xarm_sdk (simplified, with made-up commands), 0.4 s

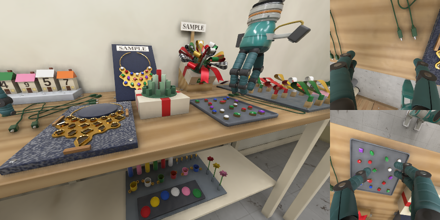R 446 -332 944, 1 0 -100, -32 95 0, 51, tips 0 -41 146, 12 28 147, -12 28 147. L 482 286 944, 0 26 -97, 2 -97 -26, 126, tips 0 75 145, 12 -74 147, -12 -74 147. Base. Head -16 23. Camera 193 -26 1010, 89 -26 -38, -28 -96 0
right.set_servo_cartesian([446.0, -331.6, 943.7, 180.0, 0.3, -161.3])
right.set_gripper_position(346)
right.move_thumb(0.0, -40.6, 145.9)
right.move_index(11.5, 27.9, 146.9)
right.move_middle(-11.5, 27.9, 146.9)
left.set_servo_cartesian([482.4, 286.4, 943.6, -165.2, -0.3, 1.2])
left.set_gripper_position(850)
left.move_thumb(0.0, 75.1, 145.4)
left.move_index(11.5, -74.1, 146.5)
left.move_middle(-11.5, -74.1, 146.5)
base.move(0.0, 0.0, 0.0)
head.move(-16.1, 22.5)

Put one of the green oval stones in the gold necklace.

right.set_servo_cartesian([445.0, -331.9, 913.4, 179.9, 0.3, -155.0])
right.set_gripper_position(185)
right.move_thumb(0.0, -25.7, 145.9)
right.move_index(11.5, 19.7, 146.9)
right.move_middle(-11.5, 19.7, 146.9)
left.set_servo_cartesian([482.5, 286.4, 943.6, -165.2, -0.3, 1.2])
base.move(0.0, -0.1, 0.0)
